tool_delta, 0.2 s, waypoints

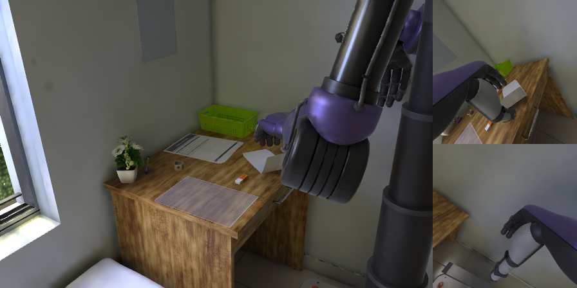R 546 429 1271, 0 100 0, 52 0 86, 118, tips 16 -21 214, 37 123 219, 7 123 219, -22 124 213, -48 128 191. L 223 603 1237, -7 92 38, 23 39 -89, 98, tips 24 -25 218, 37 -150 219, 7 -150 219, -22 -151 213, -48 -155 191. Camera 1445, -1 41 91, 100 2 0

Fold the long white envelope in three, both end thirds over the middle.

R500500500t500500500i500501500m500500500l500500500 L500500500500500500519t496519501i500500500m500500501r500500500l500500500
